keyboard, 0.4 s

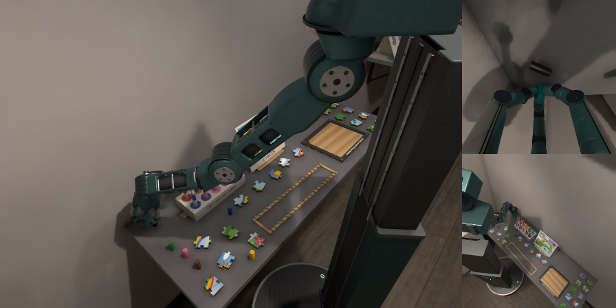R -364 828 650, -30 95 -7, 10 -5 -99, 11, tips 0 -13 152, 13 8 153, -11 6 151. Base. Camera 873, -4 64 77, 100 7 0

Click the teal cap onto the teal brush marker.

> d18 r69 w31 x10 index 0 -1 -1
